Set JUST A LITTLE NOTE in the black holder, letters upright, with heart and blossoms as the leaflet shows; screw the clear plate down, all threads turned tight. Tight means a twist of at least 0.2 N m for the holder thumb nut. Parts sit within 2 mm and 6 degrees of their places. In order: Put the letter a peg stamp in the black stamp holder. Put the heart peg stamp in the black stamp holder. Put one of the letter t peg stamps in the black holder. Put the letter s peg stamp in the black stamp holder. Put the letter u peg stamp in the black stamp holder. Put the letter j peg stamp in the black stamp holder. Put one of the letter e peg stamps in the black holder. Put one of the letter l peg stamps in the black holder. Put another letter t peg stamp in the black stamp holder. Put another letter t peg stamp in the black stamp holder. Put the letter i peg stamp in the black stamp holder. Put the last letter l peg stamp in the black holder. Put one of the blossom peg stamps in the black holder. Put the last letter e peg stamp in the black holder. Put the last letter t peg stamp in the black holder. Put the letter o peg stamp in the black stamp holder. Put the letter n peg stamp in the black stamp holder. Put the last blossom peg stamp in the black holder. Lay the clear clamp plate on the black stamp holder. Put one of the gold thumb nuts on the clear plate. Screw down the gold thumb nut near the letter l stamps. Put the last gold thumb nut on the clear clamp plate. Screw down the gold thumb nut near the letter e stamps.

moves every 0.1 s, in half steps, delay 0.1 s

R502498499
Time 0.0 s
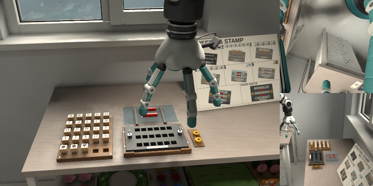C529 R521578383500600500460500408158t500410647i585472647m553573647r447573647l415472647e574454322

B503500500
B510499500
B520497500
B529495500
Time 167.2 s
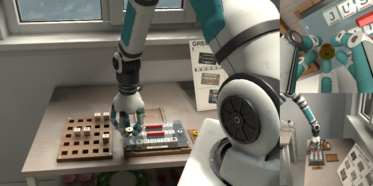C529 R490639437500600500524500403032t500476647i523492647m514519647r486520647l478493646e516491387

R504498498500510500500t500506500i495502500m496495500r503496500
R503498496500514500500i495502500r503496500l504502500
R501498497500520500500t500503498i496501498m497496498r502497498l504501498
R501500497500548500500t500506496i492502495m495493495r505493495l508503495
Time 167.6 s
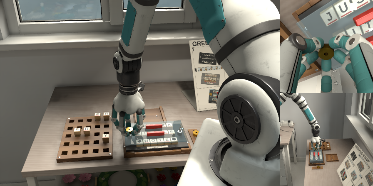C529 R490639437500600500519500402024t500480647i519494647m512516647r488517647l480493647e516491387

R502500499500584500500t500508496i490504494m494491494r506491494l510503495
R502498499500602500500t500508496i490505494m493492494r506490494l510503495
R502496499500604500500t500509496i490505494m493491494r506490494l510503495
R502496499500604500500i489505494r507489493l511503494
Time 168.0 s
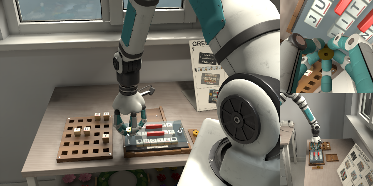C529 R490639437500600500464500407020t500482646i517494646m510514646r490515646l483495645e516491388

R502496499500606500500
R501496497500606500500l511502494
R501498497500606500500
R502498499500606500500
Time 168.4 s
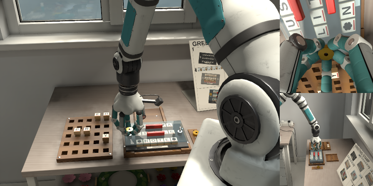C529 R490639437500600500408500460020t500482646i517494645m510514646r490515646l483495645e516491387

R502496499500604500500
R502496499500604500500
R502498499500606500500
R502498499500606500500
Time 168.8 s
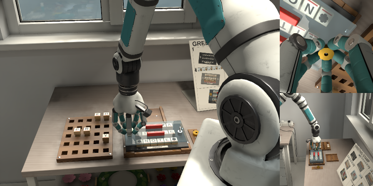C529 R490639437500600500404500528020t500482646i517494646m510514646r490515646l483495645e516491387

R502496499501606502500r506488494
R502496499501606502500
R502498499500606500500
R501498497498604501500
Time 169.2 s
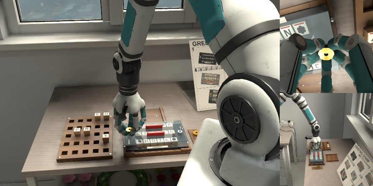C529 R490639437500600500453500588020t500482646i517494646m510514646r489515646l483495645e516491388

R501498497500604500500t500509495i490506494
R501498497500606500500
R501498497500606500500
R502498499500606500500
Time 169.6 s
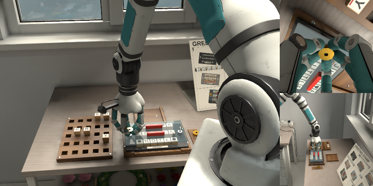C529 R490639437500600500539500592020t500482646i517495646m510514646r489515646l483495645e516491388

R501498497500604500500
R501498497500604500500
R501498497500606500500
R501498497500606500500
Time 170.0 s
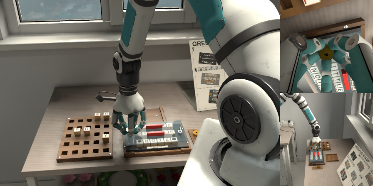C529 R490639437500600500589500546020t500482646i517495646m510514646r489515646l483495645e516491388

R501498497500606500500
R501498497500606500500
R501498497502604499500
R501498497502592499500
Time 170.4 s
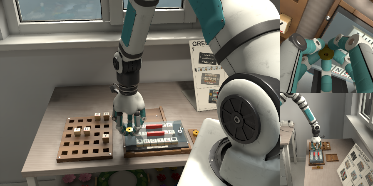C529 R490639437500600499595500468020t500482646i517495646m510514646r489515646l483495645e516491388

R501498497500554500500
hold
hold
R499498498500494500500t500508496i491505495m494491494r506489493l509502495
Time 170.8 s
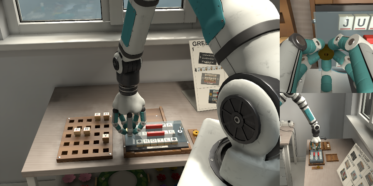C529 R490639437500600500565500424020t500482646i517495646m510514646r489515646l483494645e516491388

R499498498501490502500t500504498i496502498m497496498r503495497l504501498
R501496497501484502500t500499500i500499500m501500500r500500501l499500500
R501498497500474500500r500501500
R499498498500444500500i501500500m501500500r500501500
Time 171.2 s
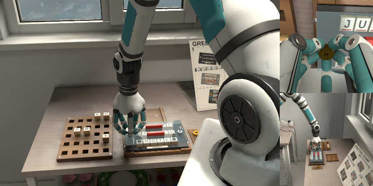C529 R490639437500600500570500429022t500481646i518494646m510515646r489516646l482494645e516491388

R499498498500412500500t500500499m500501500r499501500l499500500
R502498499500398500500t500498500i502500500m501501500r499502500l498499500
R502498499501396502500t500497500i503499499m502502499r498502500l497499500
R502498499501394502500m502501499
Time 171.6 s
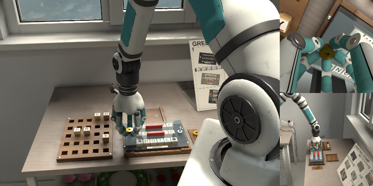C529 R490639437500600499598500479025t500480646i520494646m511517647r488517647l481494645e516491388

R502498499500394500500i501499500m502502500r499502500
R502498499500396500500t500499500i501499501r499501500l499500501
R502498499500396500500t500499500r499501500l499500501
R502498499501394502500l498500501
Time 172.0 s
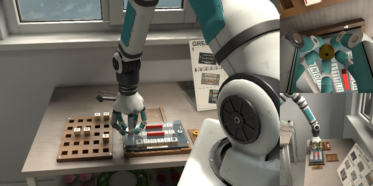C529 R490639437500600500584500555030t500477646i522493646m513519646r487519647l479493646e516491388

R499498498501394502500t500499500i501500500
R502498499500396500500m501501500
R502498499500394500500
R502498499500394500500l500499500
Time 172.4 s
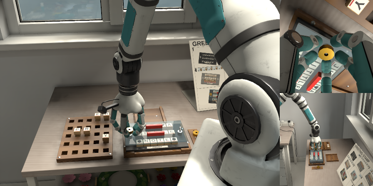C529 R490639437500600500519500598032t500476646i523493646m514519646r486519647l477493646e516491388

R501498497500396500500
R501498497500396500500
R502498499500394500500
R502498499500394500500
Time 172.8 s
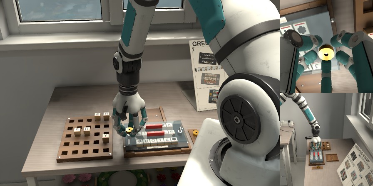C529 R490639437500600500444500583032t500476646i523493646m514520646r486519647l477492646e516491388

R500498500500396500500
R500498500501396502500
R501498497501394502500
R501498497502394499500
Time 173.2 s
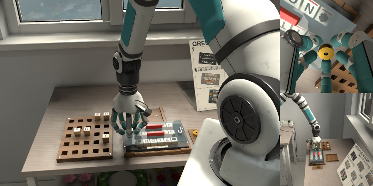C529 R490639437500600500402500518032t500476646i523493646m514520646r486519647l477492646e516491388

R502500499502394499500
R502500499500396500500
R502498499500396500500
R502498499500394500500
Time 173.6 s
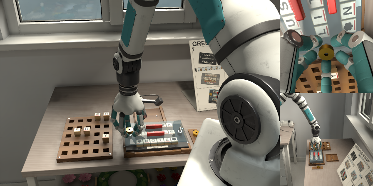C529 R490639437500600500419500442032t500476646i523493646m514520646r486519647l477492646e516491388

R501498497500394500500
R501498497500396500500
R502498499500396500500
R502498499501414502500
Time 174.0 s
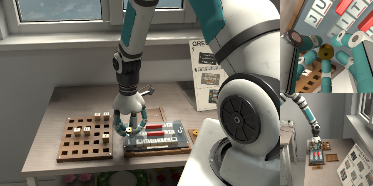C529 R490639437500600500475500403032t500476646i523493646m514520646r486519647l477492646e516491388

R500498500501456502500
hold
R501498497
hold
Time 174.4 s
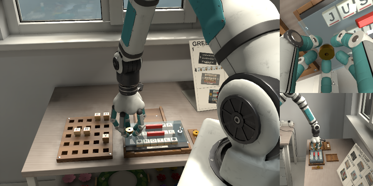C529 R490639437500600500524500403032t500476646i523493646m514520646r486519647l477492646e516491388

R502498499500502500500t500502500i498501500m499498500r502497500l502501500
R501498497500506500500t500504500i496501500m498497500r503496500l504502500
R501498497500512500500r503496500l504502500
R501498497500516500500t500504500i496501500m497497500r502497500l504502500
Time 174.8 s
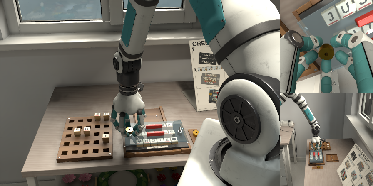C529 R490639437500600500522500402029t500478646i522493646m514519646r487518647l479493647e516491388

R502498499500536500500t500501500i499500499m499499499r501498499l501500499
R502498499500570500500t500504498i494502497m497496497r504495496l506502497
R501498497500596500500t500507496i490504494m494492495r507490494l510503494
R501498497500604500500t500508495i488505493m494491494r507489493l512503493
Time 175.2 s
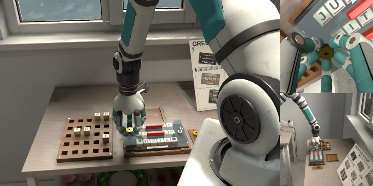C529 R490639437500600500491500400022t500480646i519493646m511516645r489515646l482495646e516491388

R502498499500606500500t500507496i489505494m494492495l511502494
R502498499500606500500r506491494
R501496497500606500500m494494496
R501496497500604500500
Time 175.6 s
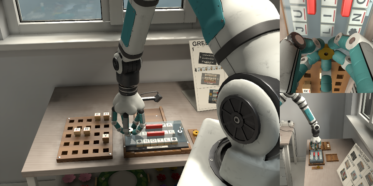C529 R490639437500600500423500436019t500481645i518493645m510514644r490514645l483495645e516491388

R501498497500604500500
R503498496500606500500
R503496496498606501500
R501498497498606501500
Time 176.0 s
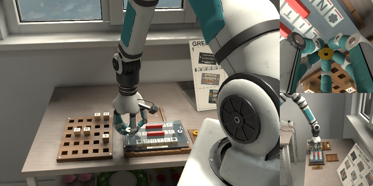C529 R490640437500600500401500510020t500481645i518494645m510514644r490514646l483495645e516491388

R501498497500606500500
R501496497500604500500i490505495m495493496l511501495
R501498497500604500500
R501498497500606500500
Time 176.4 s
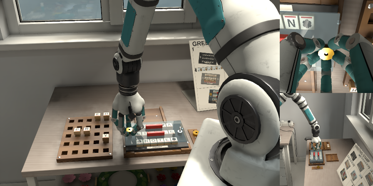C529 R490640437500600500430500572020t500482645i518494645m510514644r489514646l483495645e516491388

R500498496500606500500
R500498496500606500500
R501498497500606500500
R501498497498604501500i490505494m495492495r507490494l512500494
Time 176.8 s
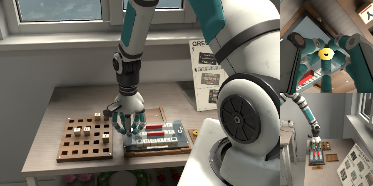C529 R490640437500600500503500600020t500482645i518494645m510515645r489514646l483495645e516491388

R501498497500604500500
R501498497500606500500
R498498496501606502500
R499498498500606500500
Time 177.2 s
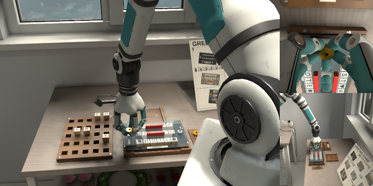C529 R490640437500600500580500561020t500482645i518494645m510514645r490514646l483495645e516491388

R499498498500606500500
R499498498500604500500
R501498497500604500500
R501498497500606500500
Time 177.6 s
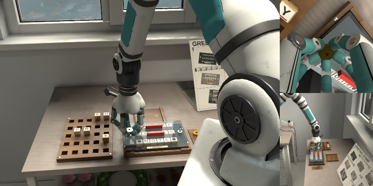C529 R490640437500600500600500495020t500482645i518494645m510514644r490514645l483495645e516491388

R499498498502604499500
R499498498502570499500
R502498499501528502500
hold
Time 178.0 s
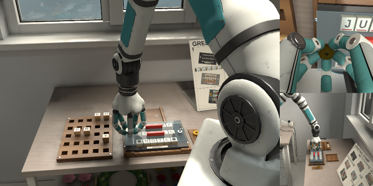C529 R490640436500600500567500426019t500481645i518494645m510514644r490514645l483495645e516491388

Rt500505498i491504495m495494496r506493496l509501496
Rt500503499i494503497m497496498r504496497l506500497
R499498498500496500500t500501499i497501499m499498499r502498499l502500499
R499498498500492500500t500500499i500501500m501500500r500499500l500500499
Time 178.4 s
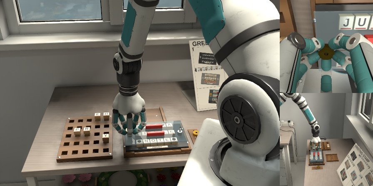C529 R490640436500600500565500424020t500481645i518494645m510514644r490514646l483494645e516491388

R502498499500486500500i500500499r499500500l499500500
R502498499500478500500t500499500i500500499m500500499
R502498499500450500500i501500500m500501500r500501499l499500500
R501498497500418500500t500499500i501499500m501501500
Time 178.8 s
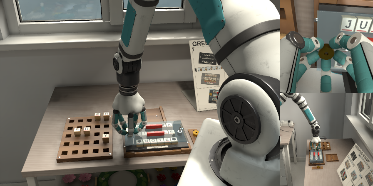C529 R490640436500600500573500432023t500480645i520494645m511515645r488515646l482494645e516491388

R501498497500400500500t500499500r500501499
R500498500501394502500
R500498500501394502500
R502498499500396500500
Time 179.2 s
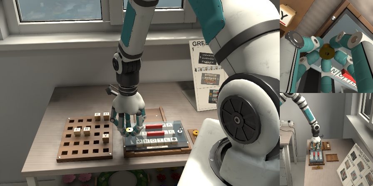C529 R490640436500600500600500495025t500478645i521493646m512517645r488516645l481494645e516491388

R502498499500396500500
R502498499500394500500
R502498499500394500500
R501498497500394500500
